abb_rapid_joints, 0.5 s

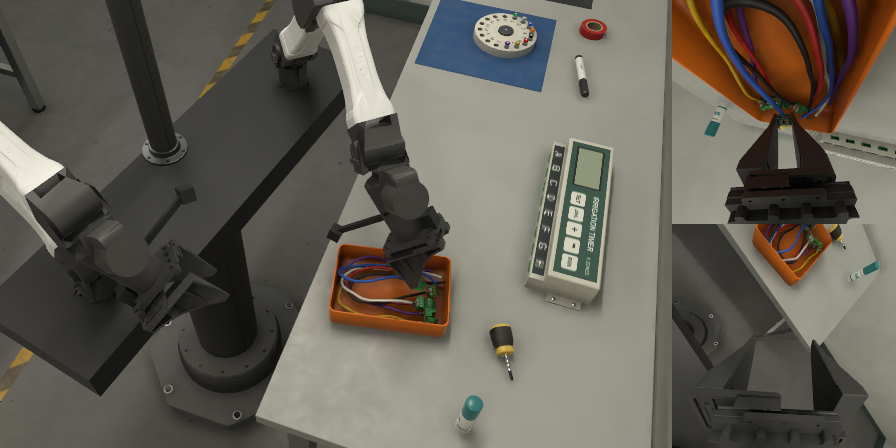R joints -7 -62 163 42 69 116, 258 -228 133, 60 28 -75, 75 -52 41, 75. L joints 38 39 88 15 109 49, 503 -19 56, 66 -10 -74, -19 93 -30, 19. Camera 663 -585 966, -29 53 -80, 86 50 2
T_ROB_R: MoveAbsJ [-7.5,-61.5,162.8,41.9,69.1,116.5], vmax, fine, tool0;
T_ROB_R: g_MoveTo 75.0;
T_ROB_L: MoveAbsJ [38.3,38.6,88.2,15.1,109.0,49.3], vmax, fine, tool0;
T_ROB_L: g_MoveTo 19.0;

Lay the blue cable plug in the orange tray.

T_ROB_L: MoveAbsJ [37.7,39.3,89.7,16.3,109.5,51.8], vmax, fine, tool0;
T_ROB_L: g_MoveTo 9.0;
